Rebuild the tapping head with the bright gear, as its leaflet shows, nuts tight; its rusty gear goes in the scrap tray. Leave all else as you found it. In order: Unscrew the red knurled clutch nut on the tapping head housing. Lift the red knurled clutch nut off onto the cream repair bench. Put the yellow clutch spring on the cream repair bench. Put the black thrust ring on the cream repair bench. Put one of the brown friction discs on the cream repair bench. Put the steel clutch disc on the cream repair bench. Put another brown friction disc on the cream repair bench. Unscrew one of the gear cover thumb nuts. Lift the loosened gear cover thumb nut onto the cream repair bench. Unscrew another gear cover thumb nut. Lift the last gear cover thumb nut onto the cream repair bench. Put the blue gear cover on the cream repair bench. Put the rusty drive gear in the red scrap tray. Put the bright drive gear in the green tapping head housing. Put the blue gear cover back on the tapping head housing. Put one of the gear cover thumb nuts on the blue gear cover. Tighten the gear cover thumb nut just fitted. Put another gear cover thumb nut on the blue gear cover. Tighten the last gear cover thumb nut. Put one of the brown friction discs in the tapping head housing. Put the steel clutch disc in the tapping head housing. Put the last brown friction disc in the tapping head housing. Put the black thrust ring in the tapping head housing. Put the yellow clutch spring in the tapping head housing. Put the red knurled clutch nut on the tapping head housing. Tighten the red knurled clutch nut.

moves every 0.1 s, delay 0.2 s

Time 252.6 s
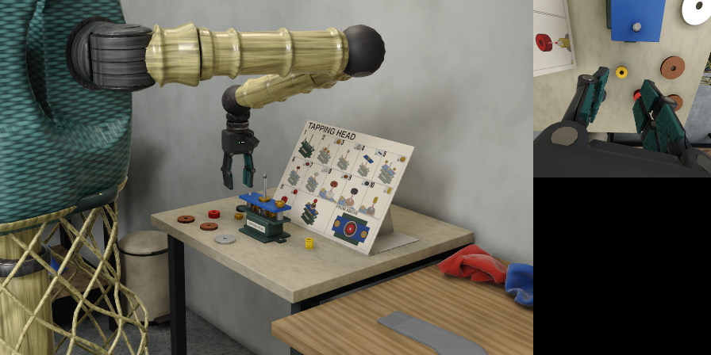C517 R479655750500600500411500454046e551551665

R500513499501484500500
hold
R500500500
hold
hold
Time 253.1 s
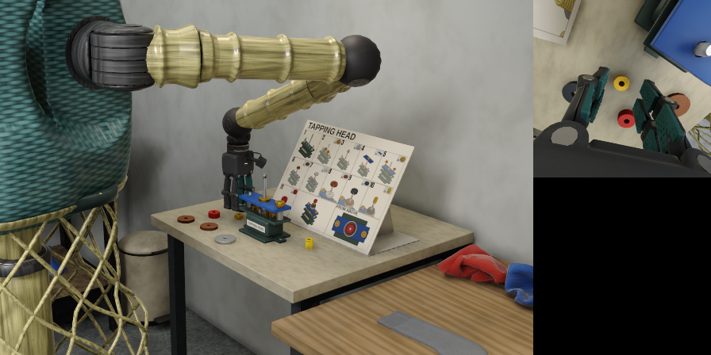C517 R479667750500600500438500421046e550556668

hold
R499505500
R499511500
R500515500e498510503
R501516500e498512502
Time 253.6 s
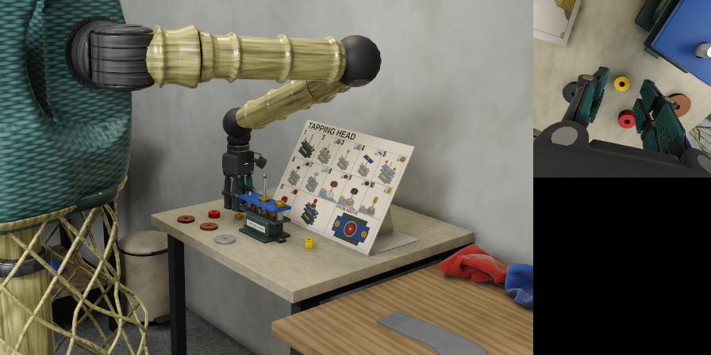C517 R480668750500600500438500422046e550556668

R500513500e499509501
R500508500e499505501
R499504500e499504501
hold
hold
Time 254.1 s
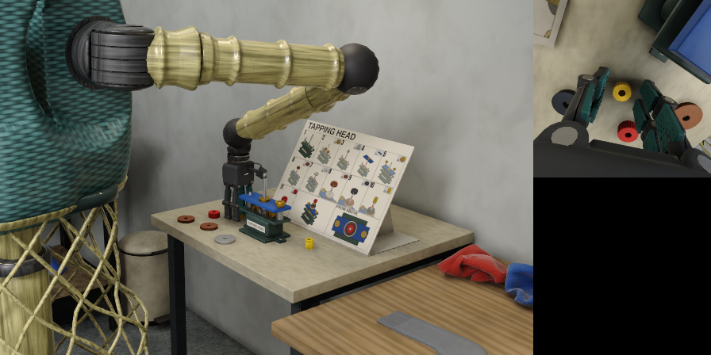C517 R480675750500600500438500422046e549561669

hold
R500500500500500500460
R500500500500500500460
R500500500500500500460
R500500500500500500477
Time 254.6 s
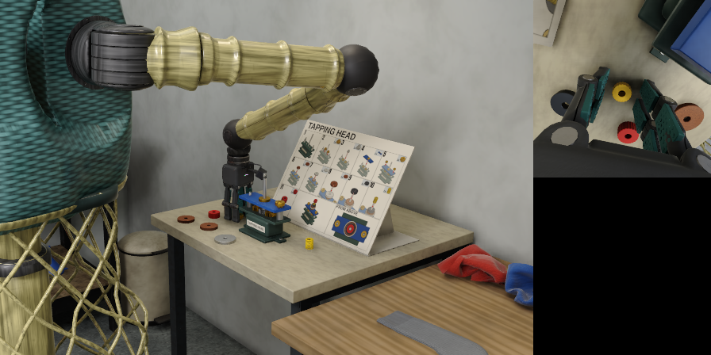C517 R480676750500600500438500422041e549561669

R500498500500498500500
R499493500500489500500
R499485500500478500500e501484501
R500472500500467500500e502474499
R501461500500459500500e502465499
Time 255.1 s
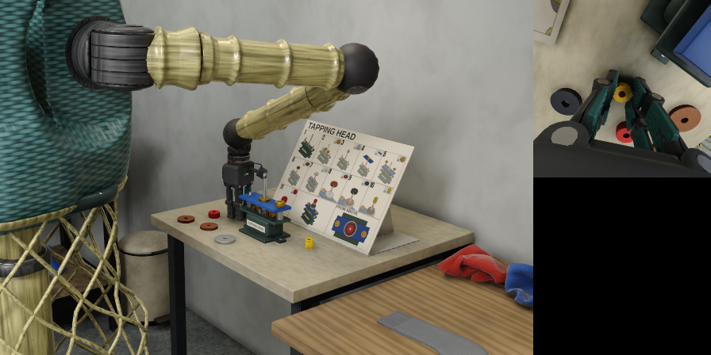C517 R480675750500600500441500419022e549560670

R501455497499456500500e502460495
R503454494499455500500e503461489
R506457487500454500500e503465482
R509461481500454500500e505468474
R513471473499455500500e507476466
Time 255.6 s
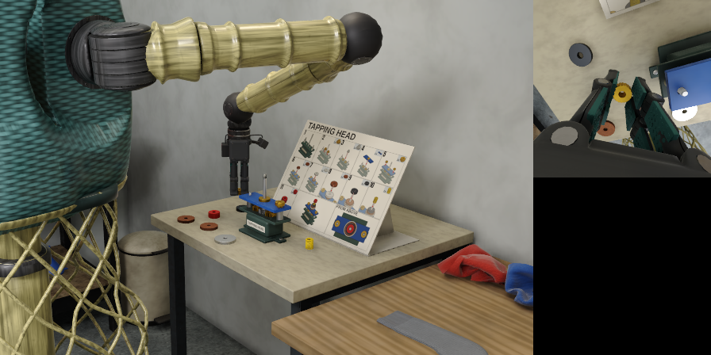C517 R480654748500600500516500401022e551542667

R515480469499456500500e506482464
R513488475499463500500e505488470
R509492484499473500500e503493480
R504497492499485500500
hold
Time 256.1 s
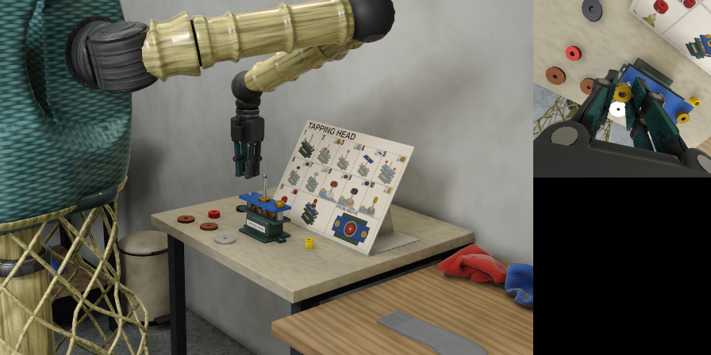C517 R487639735500600501583501445022e554529649

hold
hold
R500508500
R500517501
R500520501
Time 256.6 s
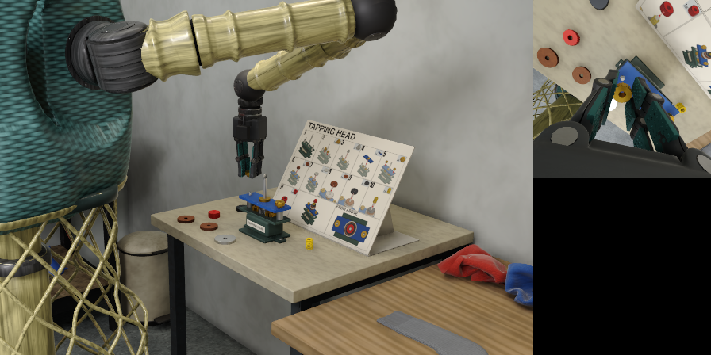C517 R488639733500600500590500456021e554528647

R500518501e500512506
R499514500e501511503
R500510500
R500507500
R499506500
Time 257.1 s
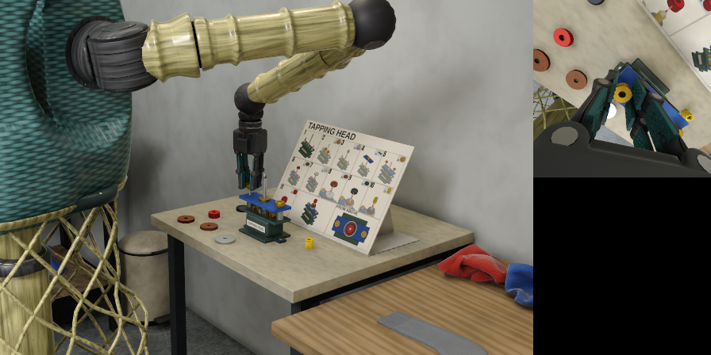C517 R488648733499600499590500456021e554533650

hold
R500501501
hold
hold
R500500501500522500500e501507497
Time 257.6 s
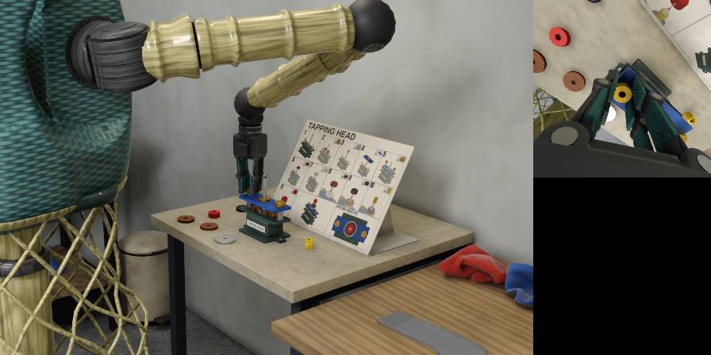C517 R488651733500600500590500456021e554535651

R500500501501543500500
R500500501501550500500e501510496
R500500501500551500500e502511495
R500500501500551500500e502513494
R500500501500551499500
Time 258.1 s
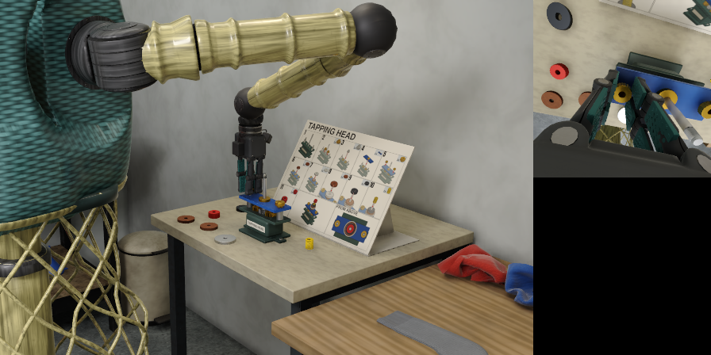C517 R488651733499600500548500412021e555537649

R500500501500551499500e501510497
R500500501500551500500
R500500501501551500500e501511495
R500500501500551499500e501514496
R500500501500551500500
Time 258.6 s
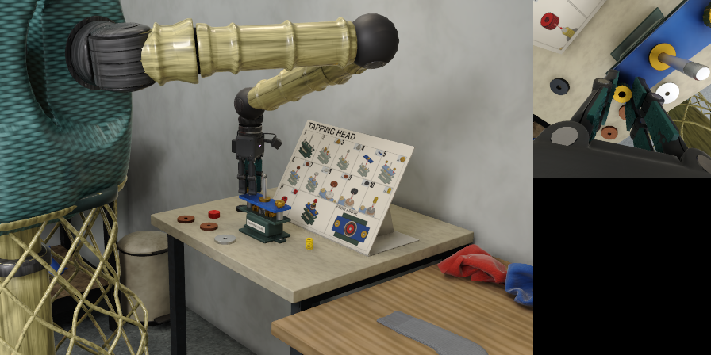C517 R488651733500600500455500411021e556543646

R500500501501550500500e500511496
R500500501501550499500e501512496
R500500501501551500500
R500500501501551500500e500510496
R500500501500551499500e501513495
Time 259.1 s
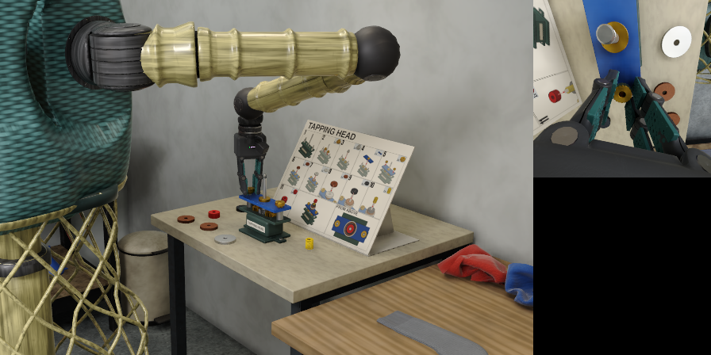C517 R488651733500600500401500487021e556549644

R500500501500551499500
R500500501501550499500e500511496
R500500501501550499500
R500500501500551500500e500513495
R500500501500551500500
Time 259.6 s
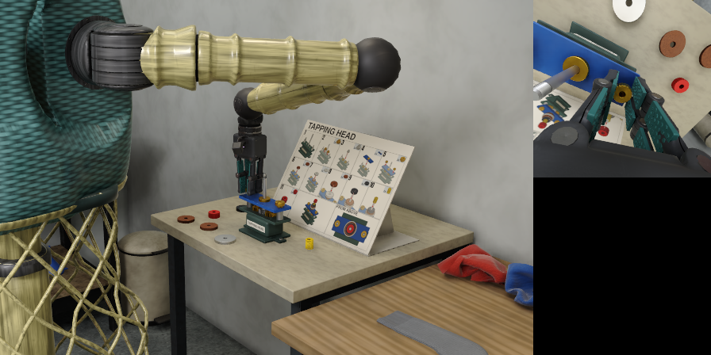C517 R488651733500600500433500574021e557555641

R500500501500551500500e500510496
R499500501500551500500e500512495
R499500501500550500500e499512497
R499500501500549500500e499512497
R499500501500533500500
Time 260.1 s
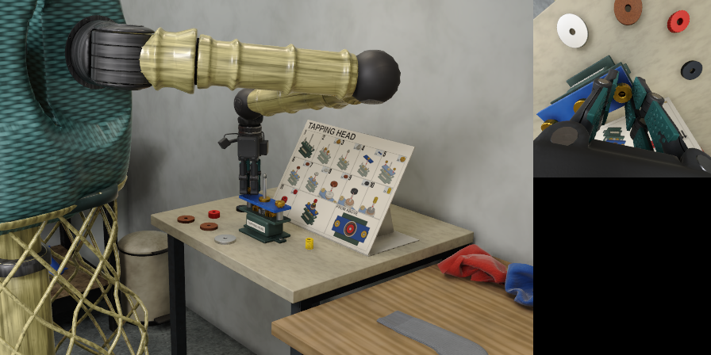C517 R488651733500600500524500597021e556561639

R499500501500513500500
hold
hold
R499500501500499500512
hold
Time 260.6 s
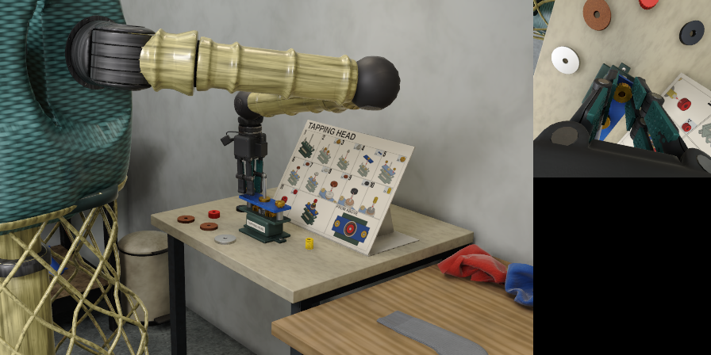C517 R488651733500600499560501580021e556564638

hold
hold
R500499500500498500500
R500500500500483500500
R500500500500463500500e501493501
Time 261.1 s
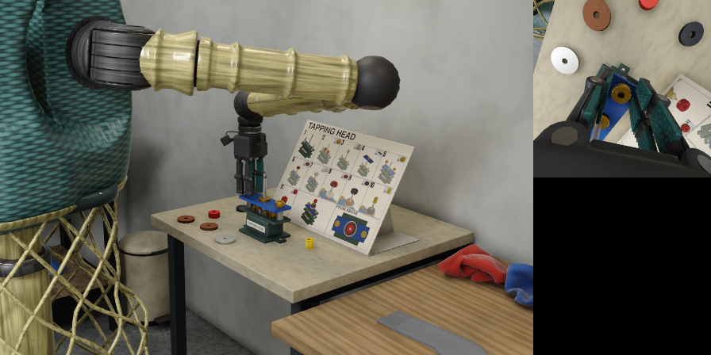C517 R488651733500600500559501581033e556564638

R499499500500452500500
R499499500500450500500e501489503
R500500500500450500500
R500500500500451500500e500490504
R500499500500451500500e500491503
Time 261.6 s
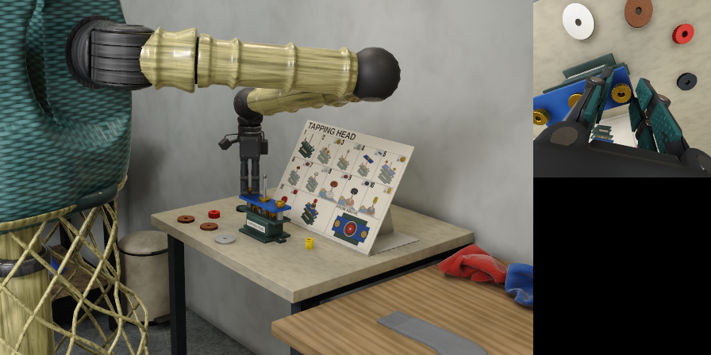C517 R488651733500600500488500599033e556560640

R499499500500450500500e500492503
R500499500500450500500
R500500500500450500500e500488504
R500500500500450500500e499490505
R500500500500450500500e499492504
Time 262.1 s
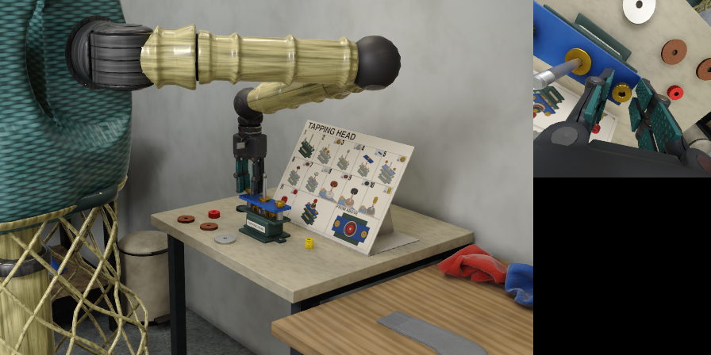C517 R488651733500600500412500547033e557554642

R500499500500451500500
R499499501500450499500e499490506
R499500500500450499500
R500499500499450500500e499489505
R500499500499451500500
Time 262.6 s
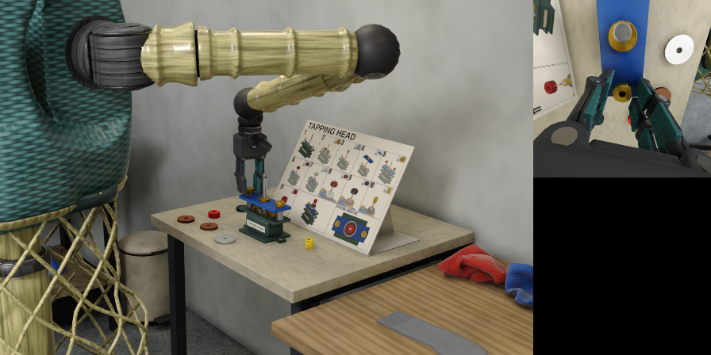C517 R488651733500600501411500455033e556548644

R500500500500451500500e499490504
R500499501500450500500e499494503
R499500500500450500500
R499500500500450500500e499490504
R500499501500450500500
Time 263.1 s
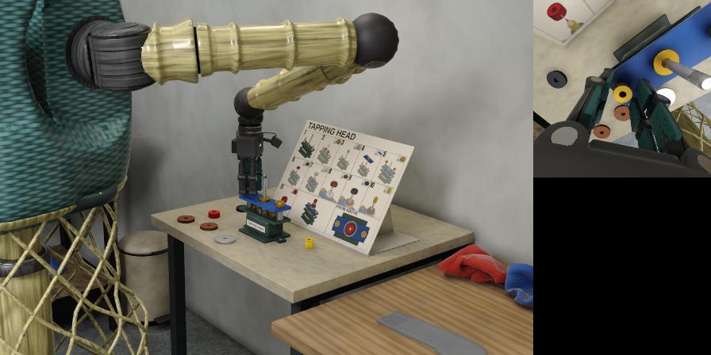C517 R488651733500600500485500401033e556543647

R500500500499451500500e498492506
R500499500499451500500
R499500500500450500500e498492505
R499500500500450500500
R500500500500450500500e498492504
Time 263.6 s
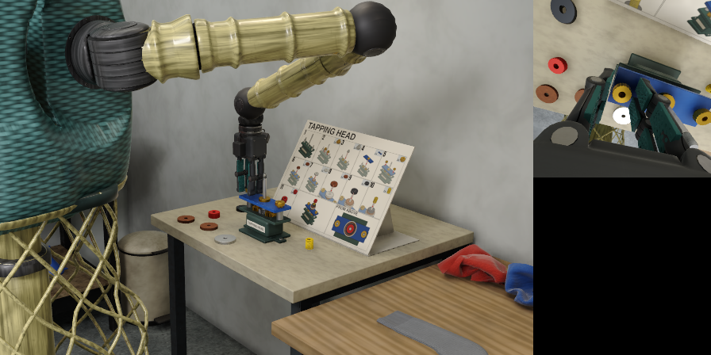C517 R488651733500600499565500424033e555537650

R500499501500450500500
R500500500500451500500e498492504
R500499500500460500500
R499499500500480500500
hold
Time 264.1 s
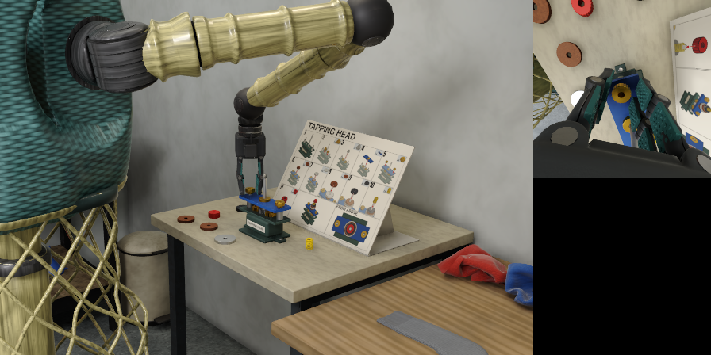C517 R488651733500600500600500509033e554532652

hold
R500500500499500500466
hold
R500500500500500500500
hold
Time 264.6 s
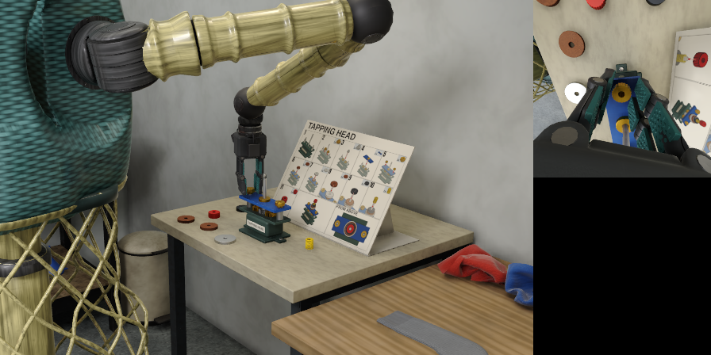C517 R488651733500600499596500527023e553530653

R500500501500510500500e501506498
R500500501500530500500
R500500501501545500500e502509495
R500500501501549500500e503511493
R500500501501550500500e503510493
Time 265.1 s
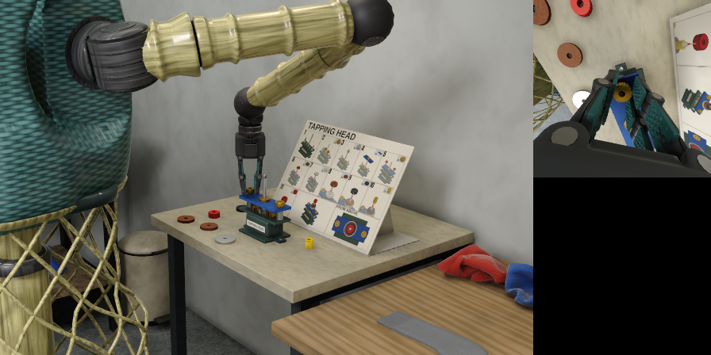C517 R488651733500600499600500497022e553532653

R500500501500550500500e502510495
R500500501500550500500e502512494
R500500501501550499500
R500500501501550499500e502510495
R500500501500550500500
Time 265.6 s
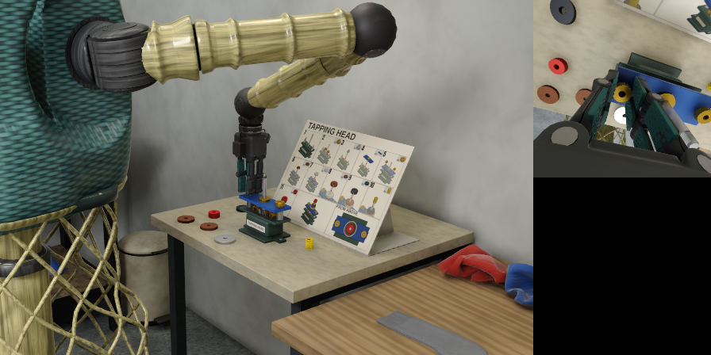C517 R488651733499600500555500417022e555537649

R500500501500550500500e502512494
R500500501500550499500
R500500501501550500500e500510497
R500500501500550500500e501513495
R500500501500550500500
